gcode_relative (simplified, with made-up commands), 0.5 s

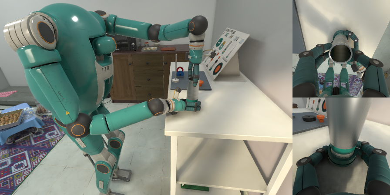R 545 11 796, 69 67 -29, 71 -69 11, 62, tips 0 -39 145, 12 37 146, -12 43 147. L 547 8 915, 0 -1 -100, 6 -100 1, 44, tips 0 30 144, 12 -30 146, -12 -31 146. Base. Camera 459 -687 1205, -18 86 -47, 98 16 -7

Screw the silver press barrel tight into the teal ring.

T1 G91 G1 X0.0 Y0.0 Z0.0 A0.0 B0.0 C0.0 S47.4
T1 M100 (thumb) 0.0 -1.8 0.7
T1 M100 (index) 0.0 1.6 0.0
T1 M100 (middle) 0.0 0.7 0.8
T2 G91 G1 X-2.6 Y0.1 Z-3.9 A0.4 B-0.8 C-58.6 S28.7
